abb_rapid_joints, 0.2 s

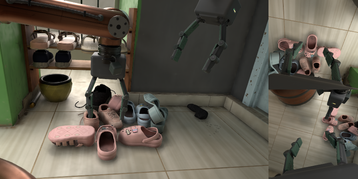R joints 67 32 -48 78 75 -97 65, 654 -114 348, -39 15 -91, 28 96 4, 95. L joints 29 4 -32 82 5 -84 78, 532 79 162, -1 0 -100, -62 79 1, 85. Torso joints 55. Camera 117 -284 462, 78 51 -37, 57 -82 9
T_ROB_R: MoveAbsJ [67.0,32.5,-47.8,77.6,74.6,-96.8,64.8], vmax, fine, tool0;
T_ROB_R: g_MoveTo 95.0;
T_ROB_L: MoveAbsJ [29.2,4.4,-32.0,81.5,5.0,-84.0,77.8], vmax, fine, tool0;
T_ROB_L: g_MoveTo 84.7;
Set_torso [54.8];

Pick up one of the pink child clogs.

T_ROB_R: MoveAbsJ [67.9,31.7,-47.6,74.9,75.1,-96.8,63.7], vmax, fine, tool0;
T_ROB_L: MoveAbsJ [30.0,3.4,-32.0,78.6,4.4,-81.7,79.0], vmax, fine, tool0;
